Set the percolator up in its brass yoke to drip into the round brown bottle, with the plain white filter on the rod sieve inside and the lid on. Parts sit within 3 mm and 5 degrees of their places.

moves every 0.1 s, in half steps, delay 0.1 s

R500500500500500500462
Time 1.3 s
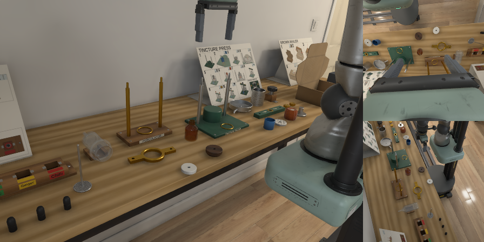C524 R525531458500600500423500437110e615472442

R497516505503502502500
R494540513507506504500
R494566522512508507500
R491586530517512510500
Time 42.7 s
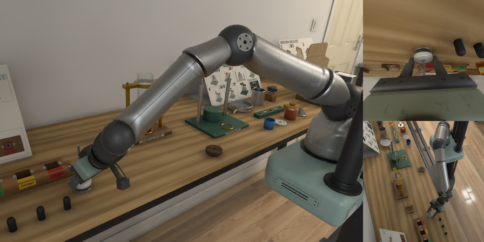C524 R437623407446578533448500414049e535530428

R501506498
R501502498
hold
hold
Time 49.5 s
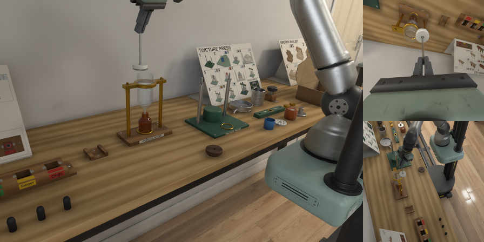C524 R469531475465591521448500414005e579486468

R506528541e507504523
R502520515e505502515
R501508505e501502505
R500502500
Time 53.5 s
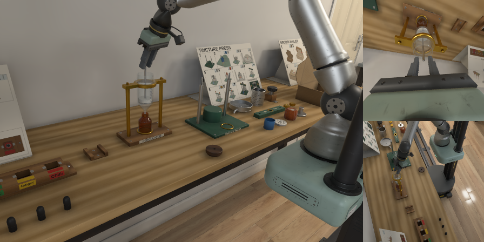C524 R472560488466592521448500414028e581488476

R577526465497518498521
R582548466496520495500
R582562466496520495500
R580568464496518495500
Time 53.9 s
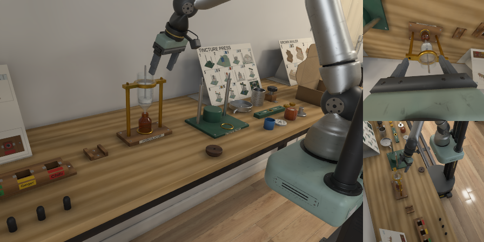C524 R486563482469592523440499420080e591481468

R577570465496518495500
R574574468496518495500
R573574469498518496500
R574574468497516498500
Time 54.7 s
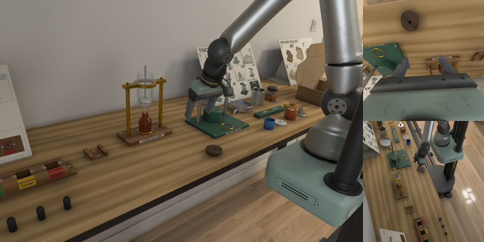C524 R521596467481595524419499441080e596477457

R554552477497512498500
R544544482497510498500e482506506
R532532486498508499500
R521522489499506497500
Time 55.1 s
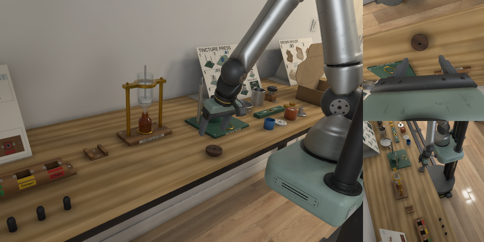C524 R532607462485596524415499448080e593478456

R511512493
R505506499
hold
hold
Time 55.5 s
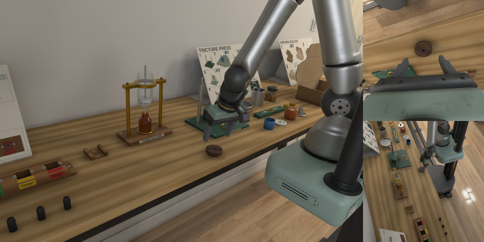C524 R536611460487596524413500451080e591478456

hold
R499520502
R497542505499502502500
R494548506
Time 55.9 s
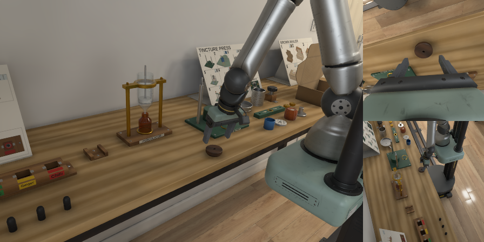C524 R536614460487596524413500451080e589479457

R497542505
R498532503
R499524502
R499514502
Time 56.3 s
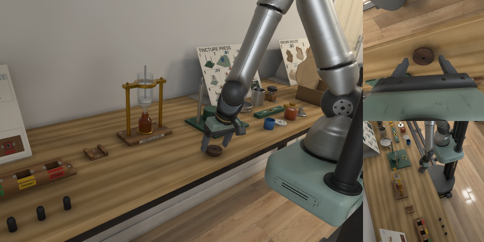C524 R535623461486596524412500452080e579484459

hold
hold
R500500500500500500460
R500500500500500500460
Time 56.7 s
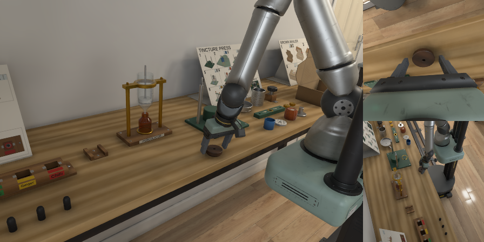C524 R535624461486596524412500452080e577485459

R500500500500500500460
R500500500500500500490
R500500500500500500490
R500500500500500500490
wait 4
R497476501
R492448502
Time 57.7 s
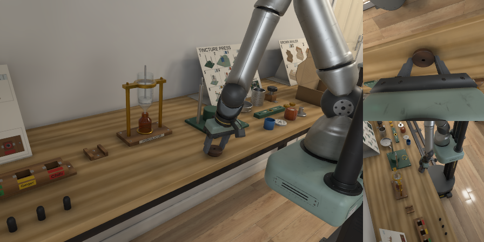C524 R535624461486596524412500452057e577485459

R475428510
R454420519
R442416523
R438414525
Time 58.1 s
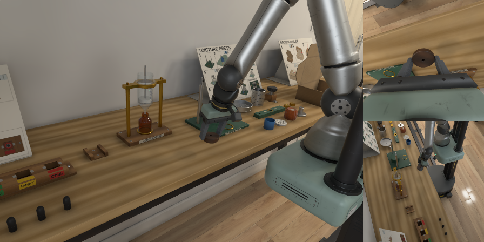C524 R529610464486596524412499452057e589479459

R436414524
R436414524e513498510
R436414524e505502515
R435416526
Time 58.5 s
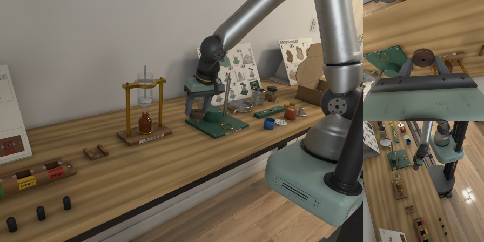C524 R516591469487596524412500452057e594478460

R435416526
R435416526
R436416524
R435416526
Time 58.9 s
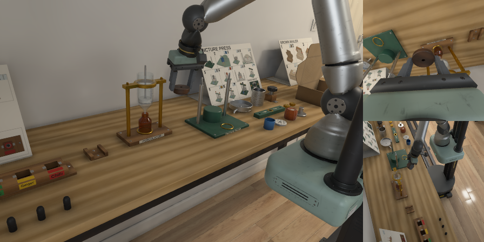C524 R503574474487596524412500452057e592479463

R434420528
R430426530
R428440534
R429458536
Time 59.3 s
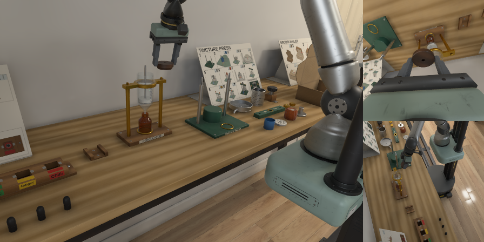C524 R487554481487596523412500452057e584483467

R435486533
R450510528
R471524517
R489524507e487514513
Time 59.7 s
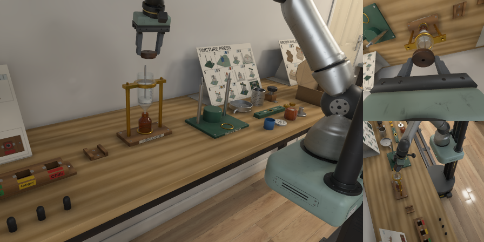C524 R473550488487596524412500452057e572492471

R496516502e497508510
R499508502500498500500e498502503
hold
R501500498500500500500
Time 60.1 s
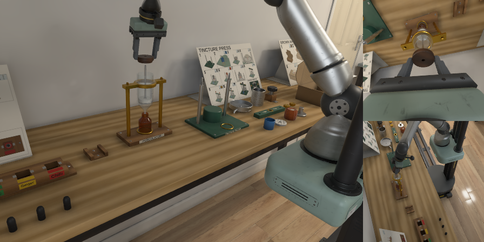C524 R472554489486596524412500452057e570494473

hold
R500500500
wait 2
R500508500
R500516500
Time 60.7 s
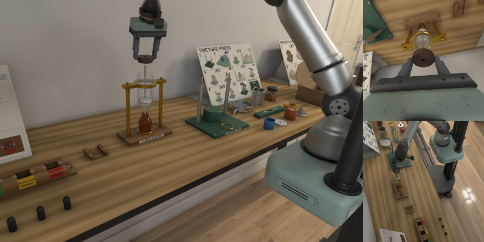C524 R472554489486596524413500451057e570494473

R500520500
R500520500
R500524500
R500528500
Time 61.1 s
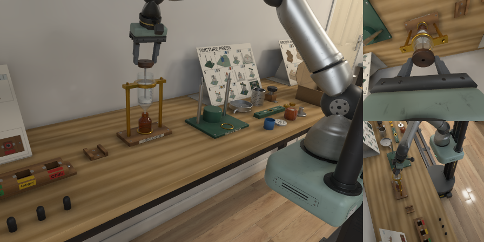C524 R472558489487596524413500451057e570494473

R500526500
R500522500
R500520500
R500516500
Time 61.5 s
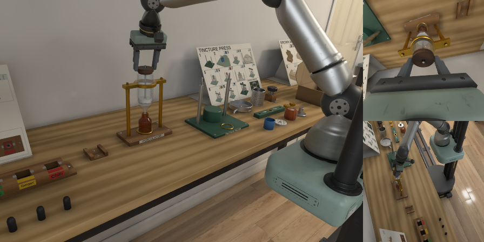C524 R472564489486596524413500451057e569495474

R500510500
R500506500
hold
hold
R500504500500500500515
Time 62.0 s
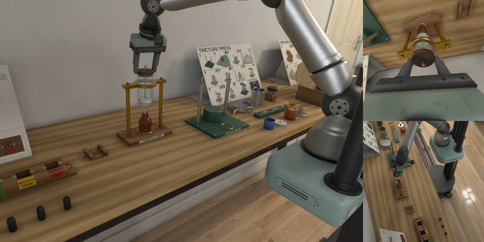C524 R472566489486596524413500451057e569495474

hold
R500502500
hold
R504486498500500500518
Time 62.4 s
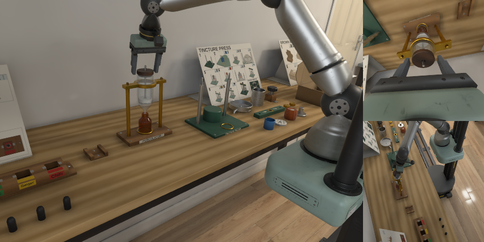C524 R472566489486596524413500451072e569495474

R509466494
R527454486
R558456477
R575466473
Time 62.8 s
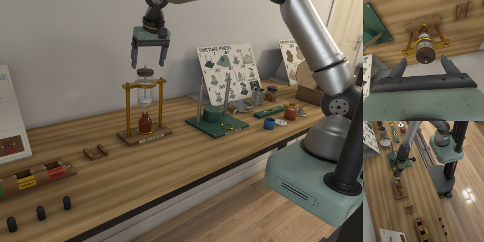C524 R476559487486596524413500451090e572492472

R575476473e568456476
R559486480
R544490485
R527494491
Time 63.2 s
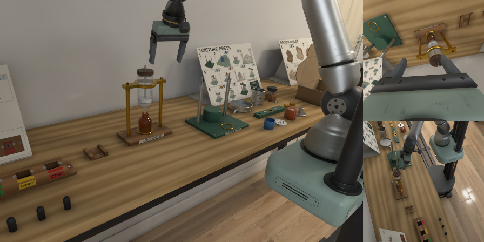C524 R491554482486596524413500451090e587482467

R512498496
R504500500
hold
hold
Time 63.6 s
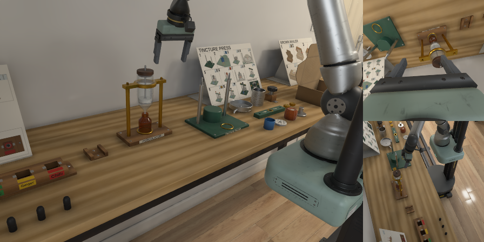C524 R493554481486596524413500451090e590480465

hold
hold
hold
hold
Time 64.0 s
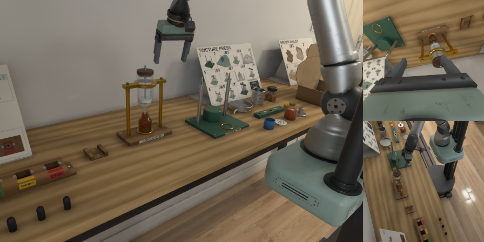C524 R493553481486596524413500451090e590480465

hold
hold
hold
hold
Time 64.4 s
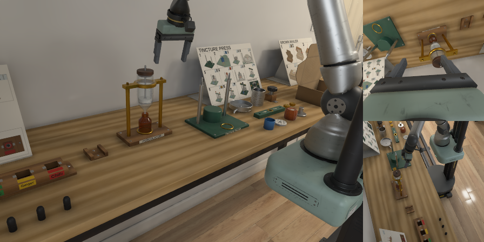C524 R493553481486596524413500451090e590480465

done
